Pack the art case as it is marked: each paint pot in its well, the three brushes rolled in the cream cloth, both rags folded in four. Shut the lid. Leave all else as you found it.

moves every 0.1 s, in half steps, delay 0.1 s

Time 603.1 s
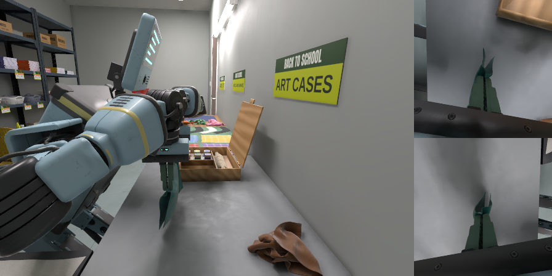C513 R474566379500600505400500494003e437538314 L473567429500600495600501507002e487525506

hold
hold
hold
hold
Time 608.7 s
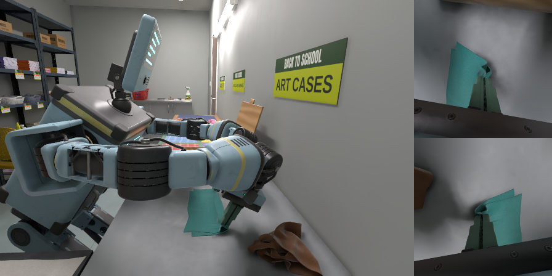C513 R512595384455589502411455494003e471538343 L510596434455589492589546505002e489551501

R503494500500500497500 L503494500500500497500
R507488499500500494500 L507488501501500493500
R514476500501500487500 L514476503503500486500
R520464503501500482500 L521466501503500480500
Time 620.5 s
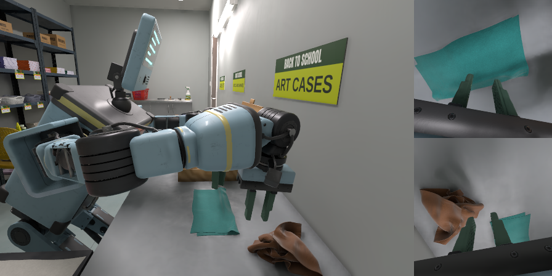C513 R528574359489599504401489493029e462530333 L511585420494599489550513586036e489543498

R512492467500500494500 L488504480504464499500
R512492467500500494500 L488504480504466499500
R512490467500500494500 L488504480504466499500e494490483
R511490469501500493500e491492494 L488504480503466500500
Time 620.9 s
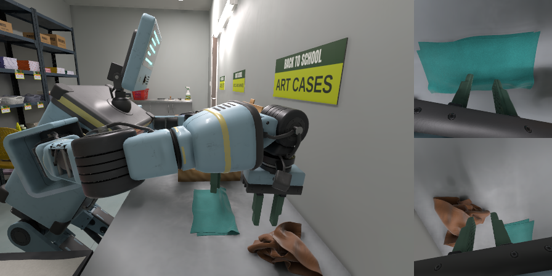C513 R531572352493600505400493493029e461530332 L508586416498600491525509596036e488542494

R511492469501500493500 L488504480503466500500
R511492469500500494500 L490504482504468499500
R510494473499500496500 L490504485503474500500
R507494482499500496500 L493502490503480500500
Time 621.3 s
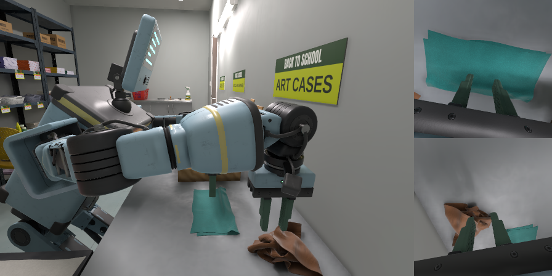C513 R534570345498600505400498493029e460529332 L506587411500600494501506600036e486541489

R504496490 L496502493500488500500
L497500497500496500500
L500500500
L500500500500500500500
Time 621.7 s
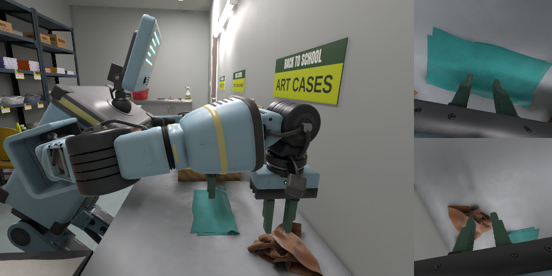C513 R534569344499600505400500493029e459529331 L505587410500600494493506600036e486541487

hold
hold
L501510499503500500500
L500522497
L500526497503500500500
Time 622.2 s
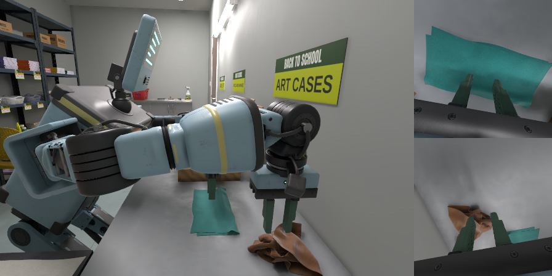C513 R534569344499600505400500493029e459529331 L505589410500600496493504600036e485541487

L501516499503500500500
hold
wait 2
L500502500
L500506500
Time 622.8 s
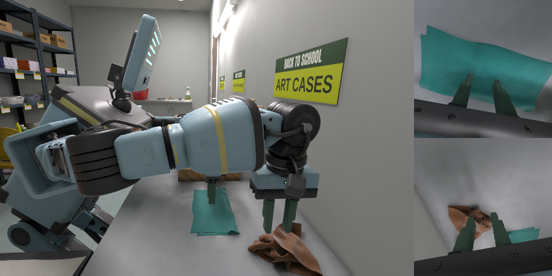C513 R534570344499600505400500493029e459529331 L505592410500600497493503600036e485543485

L500508500
L500506500
L500506500
L500506500
